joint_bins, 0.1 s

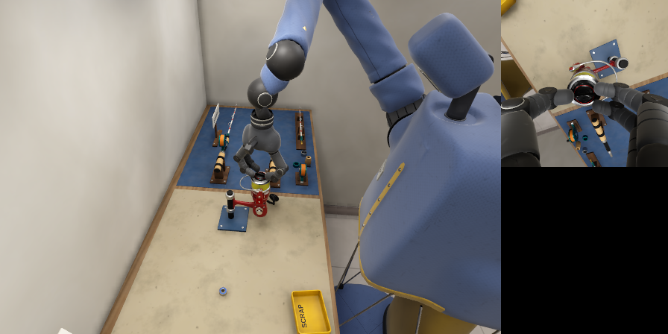R joints 140 18 -111 130 -56 34 -141, 494 30 199, -1 0 -100, 96 -27 0, 28, tips 0 -27 159, 15 23 160, -15 23 160. Torso joints 512. Camera 327 718 781, 22 -76 -61, -96 -28 0

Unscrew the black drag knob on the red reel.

129 128 127 128 129 128 95 22 128 123 130 128 133 130 128 133 130 128
